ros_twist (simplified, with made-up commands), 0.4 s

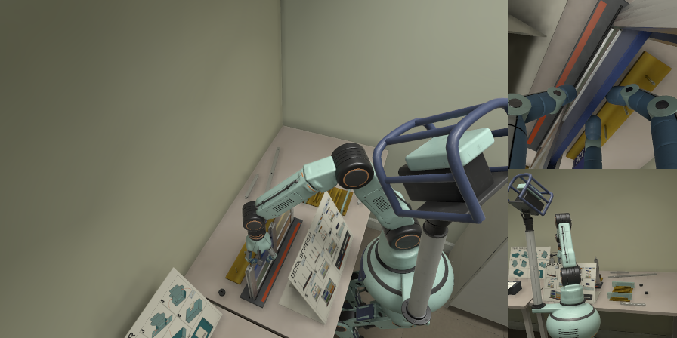R 433 152 159, -5 2 -100, 98 -18 -5, 33, tips 0 -27 146, 20 13 146, -20 13 146. Base. Camera 213 721 1266, 24 -65 -72, -96 -27 -8

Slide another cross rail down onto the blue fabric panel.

twist: {linear: {x: 0.000, y: 0.000, z: 0.009}, angular: {x: 0.00, y: 0.00, z: 0.00}}
gripper: {position: 0.038}
thumb: {thumb_x: 0.000, thumb_y: 0.000, thumb_z: 0.000}
index: {index_x: 0.003, index_y: 0.001, index_z: 0.000}
middle: {middle_x: -0.003, middle_y: 0.000, middle_z: 0.000}
cmd_vel: {linear: {x: 0.000, y: 0.000}, angular: {z: 0.000}}
